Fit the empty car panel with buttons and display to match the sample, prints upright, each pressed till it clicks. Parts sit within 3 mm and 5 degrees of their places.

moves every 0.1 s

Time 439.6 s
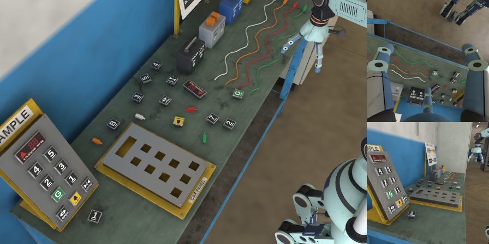C555 R616760512500600500436500423142t500418647i571541647m429541647e652676435

hold
B504500502
B513499506
B526498511
B540497516
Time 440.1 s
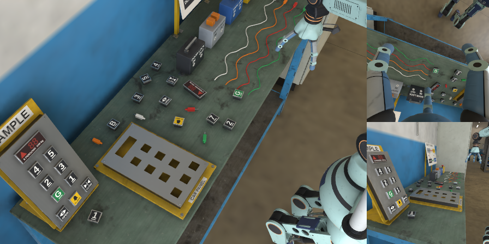C555 R610759516500600500438500422142t500418647i571541647m429541647e648676439

B550497520
B558497524
B561497526
B563496527
B561496526
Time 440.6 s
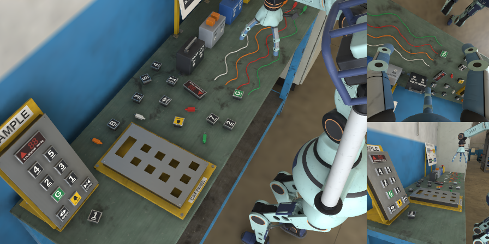C555 R580760531500600500444500417142t500418647i571541647m429541647e624676458

B557497524
B548498520
B538498516
B526498511
B514499506
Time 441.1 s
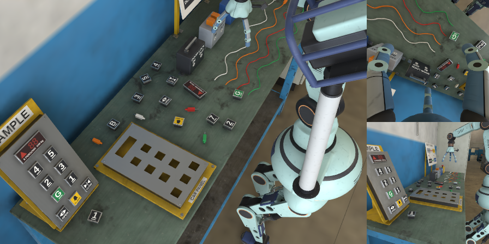C555 R553760542500600500450500413142t500418647i571541647m429541647e603676472

hold
hold
hold
hold
hold
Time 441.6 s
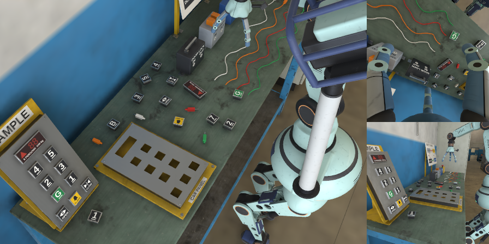C555 R554760541500600500451500413142t500418647i571541647m429541647e603676472

hold
hold
R496504497500501500500t500507500i494497500m506497500
R490509493500502500500t500512500i490494500m510494500
R480517485500503500500t500511500i490494500m510494500
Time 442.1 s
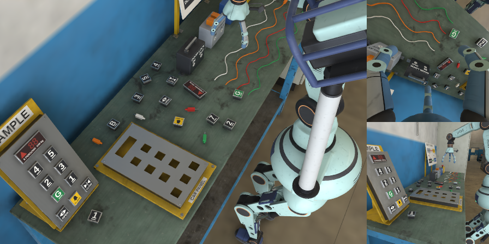C555 R550762539500600500449500414129t500428647i563536647m437536647e602676472

R471524479500505500500t500509499i491495499m509495499
R465530474500507500500t500506500i491495500m509495500
R462534471500508500500t500505500i490495500m510495500
R460536470500507501500t500505500i490494500m510494500
R460537470500507501500t500507500i490494500m510494500
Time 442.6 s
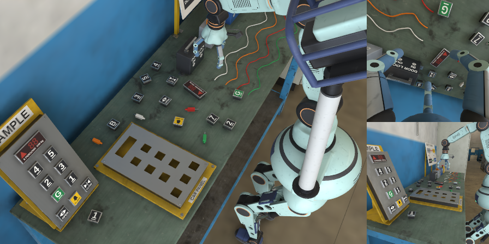C555 R531780524501600501438501421100t500438647i548528647m452528647e594679475

R462540471500507501500t500508500i492495500m508495500
R465542474499507501500t500508500i496498500m504498500
R472544479499506501500t500508500i497498500m503498500
R480541486500504501500t500499500i499499500m501499500
R489532492t500506500i486492498m514492498
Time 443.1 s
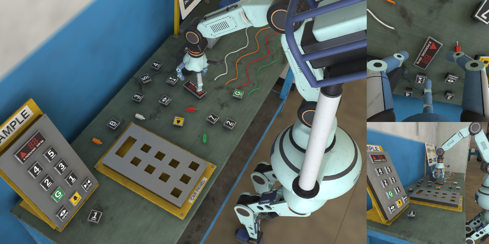C555 R516802512501600500431501428084t500446647i542524647m458524647e579686479

R496520497t500504500i499500500m501500500
R499509500
R500503500t500502500
hold
hold
hold
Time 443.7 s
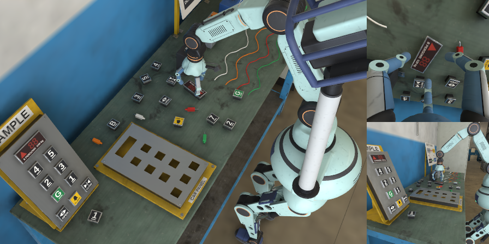C555 R516806512500600500431500428079t500452647i541524647m459524647e576688480

R500508500
R501516499
R501520499
R500518499
R500511500
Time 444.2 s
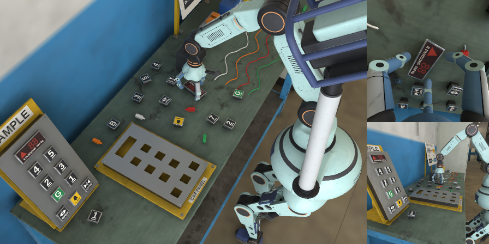C555 R516813512500600500431500428080t500452647i541524647m459524647e572691482

R500503500
hold
hold
hold
Rt500512500i490494500m510494500
hold
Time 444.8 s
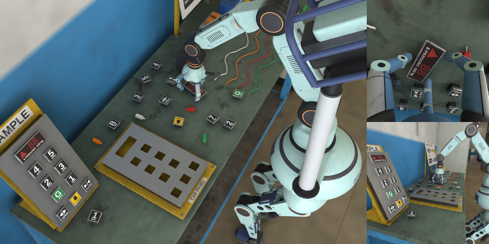C555 R516814512500600500431500428075t500455647i539523647m461523647e572691482

Rt500512500i490494500m510494500
Rt500505500i496497500m504497500
Rt500505498i495497498m505497498
Rt500509497i490494496m510494496
Rt500512496i487492495m513492495
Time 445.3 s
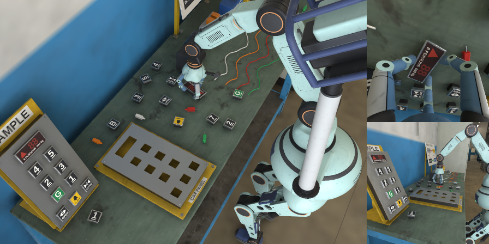C555 R516814512500600500431500428052t500464646i528518645m472518645e572691482

Ri490492497
Rt500513497i490492497m510492497
Rm507492498
Ri493492497m506492498
hold
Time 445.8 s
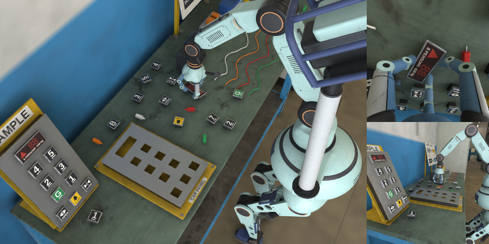C555 R516814512500600500431500428047t500465647i524518645m476517645e572691482

hold
R500493500
R500484500i494491497m505491497
R499475499
R496468495500502500500
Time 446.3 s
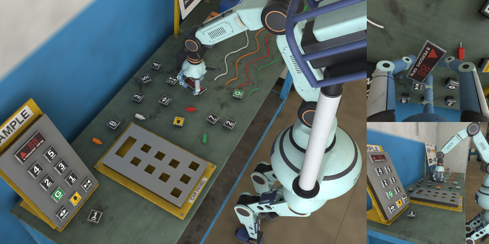C555 R515806511500600500430500428047t500464647i524517645m476517645e575688481

R487462485500508500500i495490497
R476463473500515500500
R465476462499521500500
R460493456499524500500i492493497m507493497
R457502453499525499500
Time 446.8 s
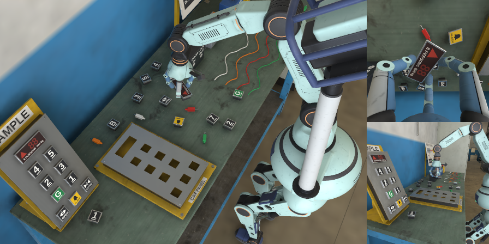C555 R499794493500600500410500456047t500464647i524517645m476517645e574687474

R456504452499526500500
R456505452500526500500
R456505452500526500500
R456505452499526501500
R457505452499526501500
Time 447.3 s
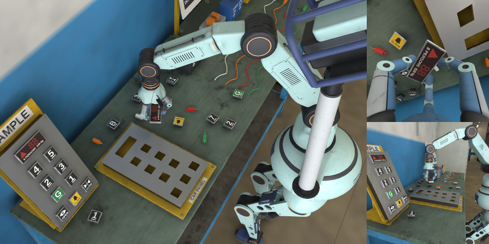C555 R476796467501600500400501503047t500464647i523518645m477517645e558698465

R457505453499525501500
R457505453500525501500
R460505456500524500500i494492497m507492497
R465505461499521500500
R474504472499515501500
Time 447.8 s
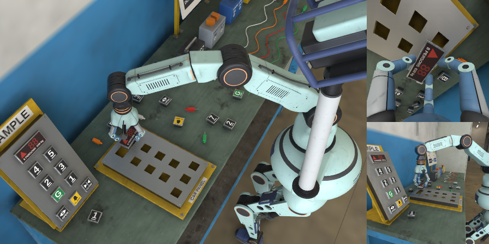C555 R455798443502600499410502544047t500464647i523517645m477517645e541717454

R484502484500509501500
R493500493500505501500
hold
hold
hold
hold
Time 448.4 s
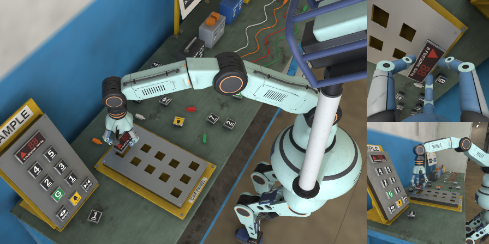C555 R453799440501600499413501550047t500464647i523517645m477517645e538723451

R500506501i495491497
R499512502
R499516502500500499500
R499516501i493493497
R500514501
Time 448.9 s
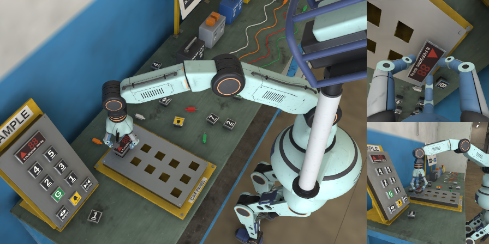C555 R452805441501600499413502550047t500464647i523517645m477517645e536725451

R501511500
R500508501i496493498m504493498
hold
hold
R500501500t500510498i497494499m503495499
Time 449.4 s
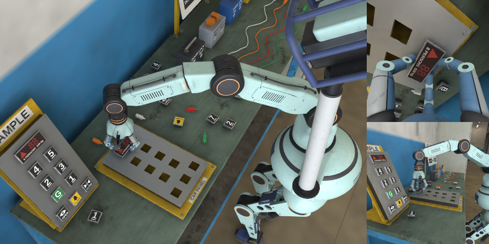C555 R453808441502600499413502550045t500464647i522517644m478517644e536726452

Rt500503499i499498499m501498499
Rt500499500i501500500m499500500
Rt500497500i503501500m497501500
Rt500495500i504502500m496502500
Rt500490500i513505501m487505501
Rt500490500i513504502m486504502
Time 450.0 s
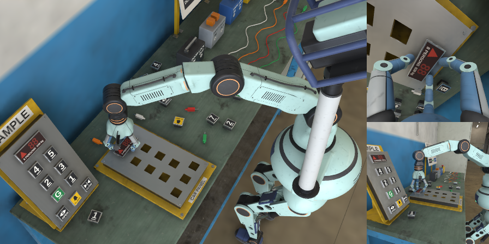C555 R453808441502600499413502550057t500459647i528520645m473520645e536726452

Rt500492500i510502502m490502502
Rt500501500i507501502m493501502
Rt500504500i506500501m495501501
Rm495501501
Ri505501501
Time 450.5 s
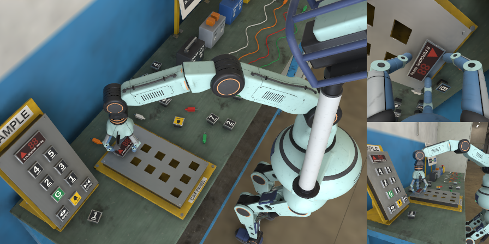C555 R452807441501600499413501550071t500456647i538521647m463522647e536726452

Rm496501501
R500500500t500505500i497498500m502498500
R500493500i496498500m504498500
R500483501t500505500i495498500
R502476509t500504500i495498500m505498500
R505477520t500503499i496498499m504498499
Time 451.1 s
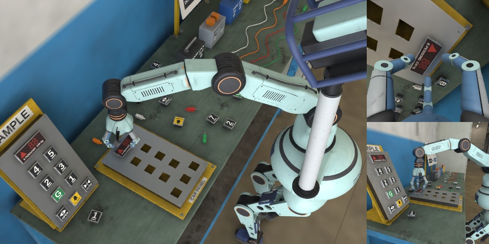C555 R453801442501600499413501550062t500462647i534520647m466520647e537723452

R509485536500499500500t500507498i491495498m509495498
R512493550t500501500i499499500m501499500
R514500557500498500500t500499501
R514504557
R514506558500499500500i501501500
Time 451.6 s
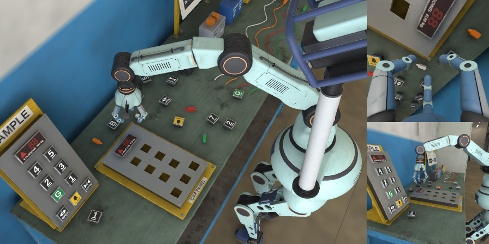C555 R459798468501600499412501548056t500464647i531518647m469518647e543715465

R513506557500499500500
R514506557501498500500
R514506557
R514505557501499500500
R513505557500499500500
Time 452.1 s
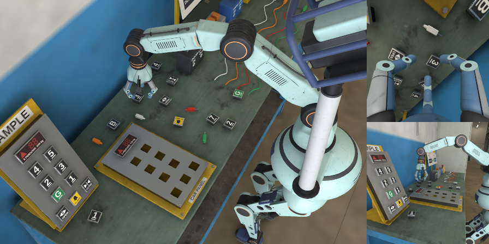C555 R465801497501600499411501546057t500464647i531518646m469518647e547714479

R513505557500499500500
R514506558501499500500
R514506557501498500500
R514506557
R512505552501499500500
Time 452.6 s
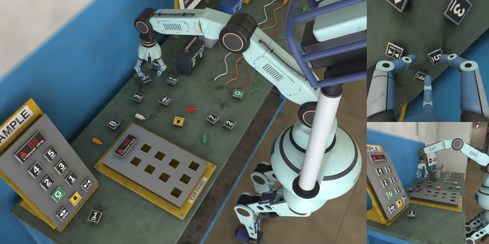C555 R473804531501600499410501543057t500464647i531518646m469518647e548720494

R510504543501499501500
R507503530
R505502518
R502501509
hold
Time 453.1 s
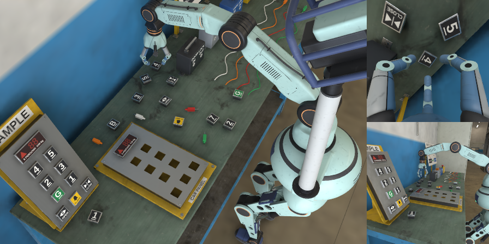C555 R476806546500600500410500543057t500464647i531518646m469518647e549725501

hold
hold
hold
R501508500
R501517500500501500500
R501520500
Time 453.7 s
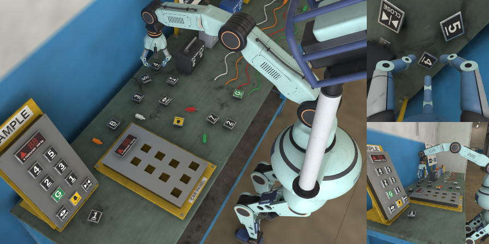C555 R477809546500600500410500543057t500464647i531518646m469518647e549726501

R500518500500501500500
R500511500
hold
hold
hold
Rt500512500i490494500m510494500
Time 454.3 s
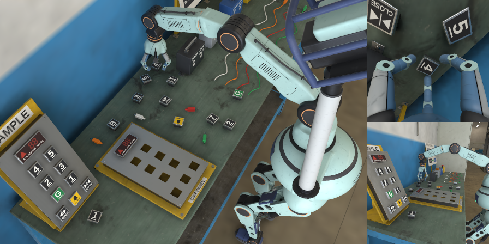C555 R477814546500600500410500544057t500464647i531518646m469518647e548728502

hold
Rt500512500i490494500m511494500
Rt500501500i499500500m502500500
Rt500505498i494497497m507497497
Rt500509495i488494494m512494494
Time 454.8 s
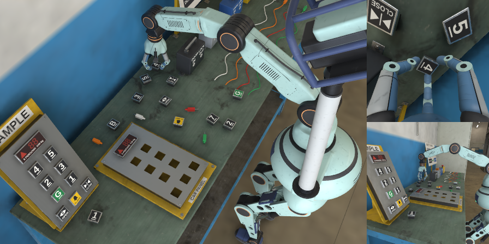C555 R477814546500600500410500544040t500474647i525514647m475514647e548728502

Rt500512495i484492493m516491493
hold
Rt500510496
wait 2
R500493500
R501484499
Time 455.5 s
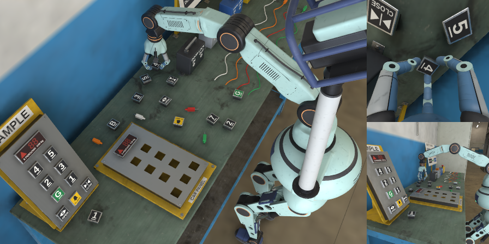C555 R477814546500600500410500544038t500475646i525514646m476514647e548728501

R506477495
R510472488
R512466475
R512464461
R506474449500501499500
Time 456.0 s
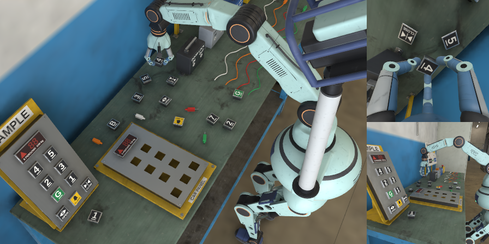C555 R481799538499600500410499544038t500475646i525514646m476514647e555711494

R498486441
R491497438499501499500
R489502437499501500500m516493494
R488504437500501500500
R489504438
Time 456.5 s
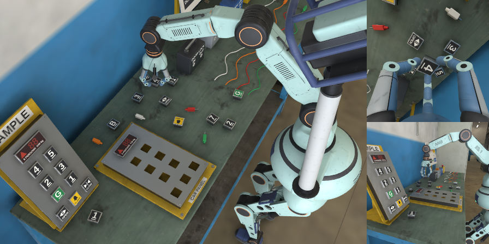C555 R478795503500600501411500546038t500475646i525514646m476514647e556702479

R488504438499501500500
R488504439499502500500
R489504439
R489504437499501500500
R488504437t500509497i484494494
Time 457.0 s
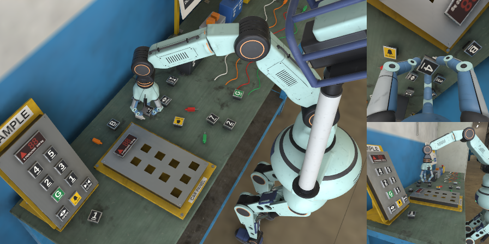C555 R472797469500600501412500548038t500475646i525514646m476514647e553702465

R488504438499501500500
R488504438
R488504438
R489504444500501500500
R491504450
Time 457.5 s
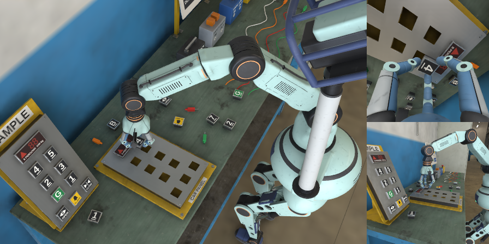C555 R467799439501600500413500549038t500475646i524514646m476514647e547708451

R494503465499501501500
R496501479
R498500491
hold
R500500500
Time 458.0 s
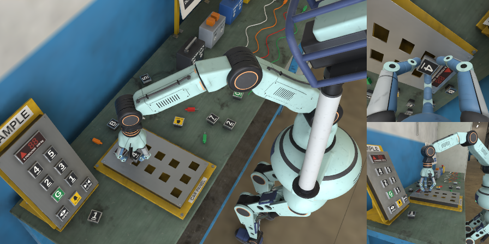C555 R464800425500600500413500550038t500476646i524514646m476514647e545712445

hold
hold
hold
R500505500
R500510499
R500513499m517493493
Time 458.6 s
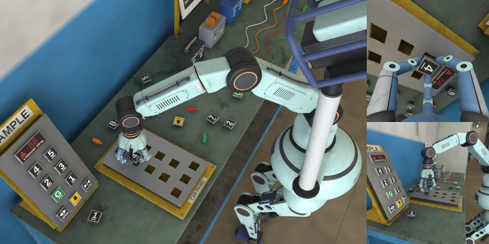C555 R464803425500600500413500550038t500476646i524514646m476514647e545712445

R500513500
R500512500
R500509500
R500505500
hold
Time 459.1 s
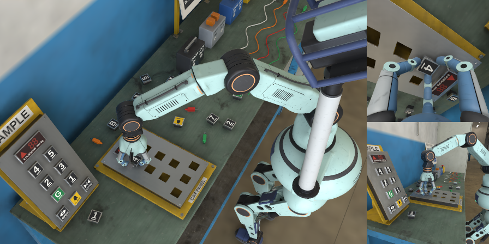C555 R464807425500600500413500550038t500476646i524514646m476514646e544714445

hold
Rt500504498i492497497m508497497
Rt500499500i499500500m501500500
Rt500498500i502501500m498501500
Rt500496500i503502500m497502500
Rt500490500i507504500m492504500
Ri508505500m492505500
Ri508505500m492505500
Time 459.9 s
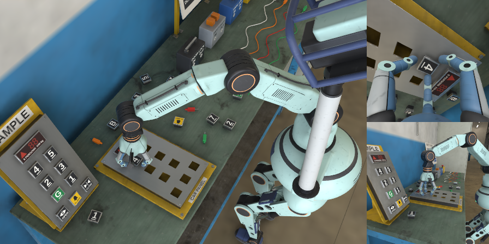C555 R465807425500600500413500550054t500466646i531518646m470517646e544714445

Rm494504500
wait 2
Rm499500500
Rm500500501
Ri499500500m501499501
R500495500i499499500
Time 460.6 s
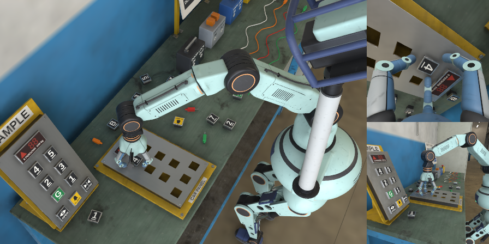C555 R465807425500600500413500550063t500464646i536521646m465520647e544714445

R500486500i496498500m502499500
R500479506500498500500i496498500m503498500
R501475516500495500500
R501481532500490500500
R501491549500485500500
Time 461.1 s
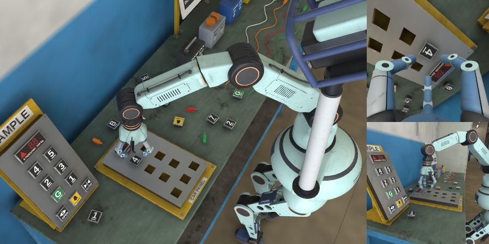C555 R465798429499600500411500545058t500464646i532519646m468518647e547709449

R501500560500482499500
R501504563500481499500
R502506562500481500500
R502507564501481500500
R501506563501481500500
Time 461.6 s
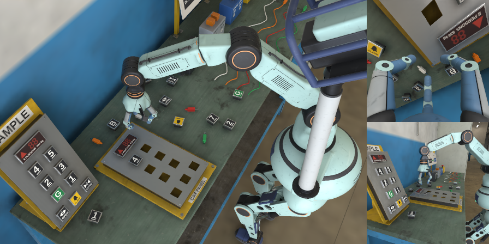C555 R465799465500600499400500509057t500464646i532519646m468518647e548708464

R501506563501481500500
R501507563501481500500
R501507563500481500500
R502507564500481500500
R502507563501481500500
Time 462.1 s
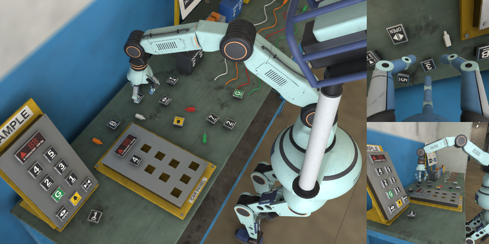C555 R465803500500600499404500474057t500464646i532519646m468518647e546715479

R501506559501482501500
R501505554501483501500
R501504543501487500500
R501503529501491500500
R500502515501495500500
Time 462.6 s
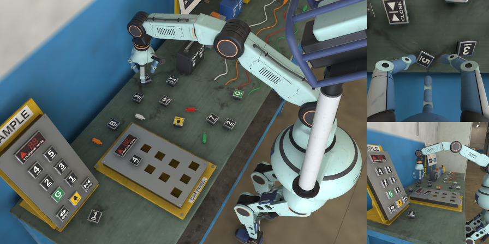C555 R466805525500600500414500450057t500464646i532519646m468518647e544725491

R500501505
R500500501500500500500
hold
hold
hold
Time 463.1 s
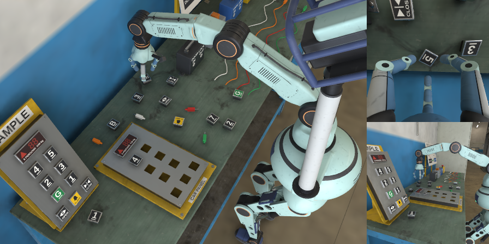C555 R466806527500600500415500447057t500464646i532519646m468518647e544726492

R500508499500501500500
R501516498
R501520498500501500500
R501518499
R500511500
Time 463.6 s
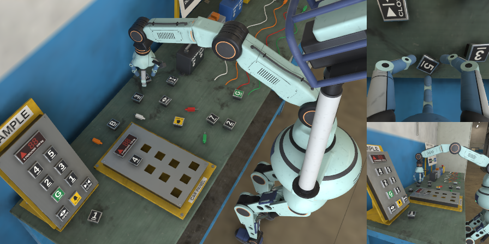C555 R466814527500600500414500448057t500464646i532519646m468518647e543728492

hold
hold
hold
Rt500511500i490494500m511494499
hold
Rt500512500i490494500m511494500
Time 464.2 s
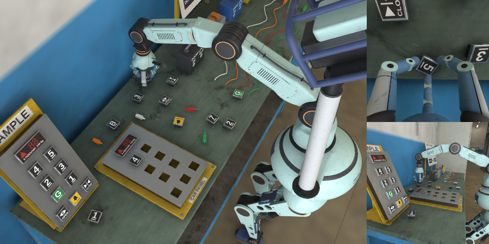C555 R466814527500600500414500448041t500473647i526515647m475514647e543728492

Rt500500499i498499499m502499499
Rt500503498i493496497m507496497
Rt500507496i488493494m512493494
Rt500509496i487493494m513493494
Rt500508497i487494495m513494495
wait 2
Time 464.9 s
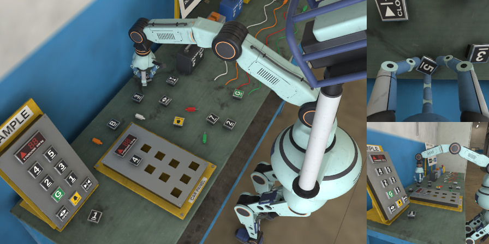C555 R466814527500600500414500448039t500473645i525513646m476513646e543728492

R500493500i488495495m513495495
R501485499
R505478495
R510475488500501500500
R514470477500504500500
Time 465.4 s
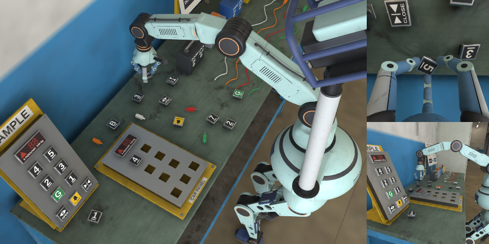C555 R468806524500600500414500449039t500473645i525514646m476513646e546721490

R515468466500508500500
R511475454500514499500
R507485445500518499500
R502496442499520499500
R499502441499522500500
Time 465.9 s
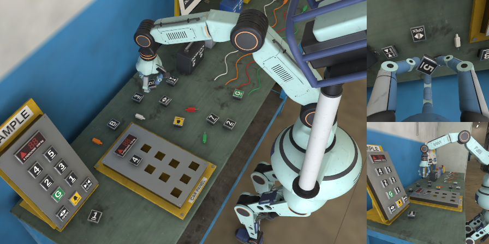C555 R473795499500600500404500474039t500473645i525514646m476513646e554704478

R498505441499523500500
R498504442499522500500
R498505440500522500500
R498505441500522500500
R498504440499523500500
